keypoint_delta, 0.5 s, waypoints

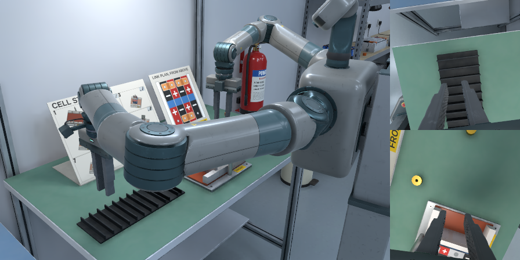R 111 513 1301, 0 100 -1, 86 0 -51, 36. L -240 532 823, 0 100 0, -76 0 65, 28. Base. Camera 1510, 0 40 92, 100 -1 0

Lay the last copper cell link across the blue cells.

R526532696495499492505499513 L500500500500500500500500500 B500500500
